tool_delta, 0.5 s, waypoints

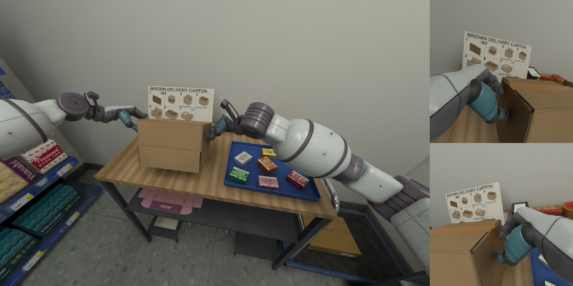R -12 355 519, -68 72 16, 28 4 96, 37, tips 20 29 153, 29 87 155, 6 86 154. L -316 353 569, 70 71 -7, -6 -3 -100, 37, tips 20 -29 153, 29 -87 155, 6 -87 154. Base. Camera 535, 0 61 79, 100 0 0

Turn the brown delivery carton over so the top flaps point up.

R499495508532496530499t504500500i502497501 L501501510468494470501t507500500i502500500 B500500500
